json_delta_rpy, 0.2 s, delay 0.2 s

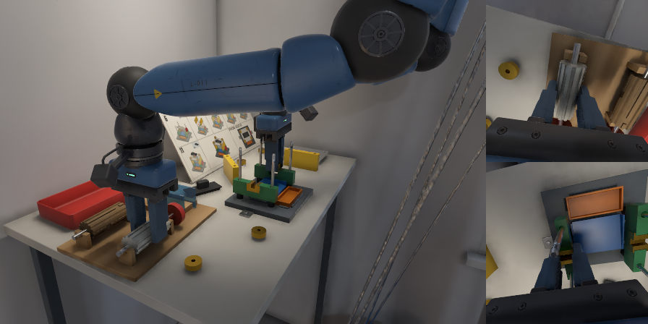R 393 -35 67, -4 -3 -100, 1 100 -3, 20. L 480 293 39, 0 0 -100, 100 5 0, 33. Base. Camera 130 626 326, 44 -83 -34, -88 -47 2

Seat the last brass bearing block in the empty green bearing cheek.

{"right": {"position": {"x": -1.1, "y": -0.1, "z": -4.6}, "rotation": {"roll": 0.0, "pitch": -0.5, "yaw": 0.0}, "grip": 0.10}, "left": {"grip": 0.23}}
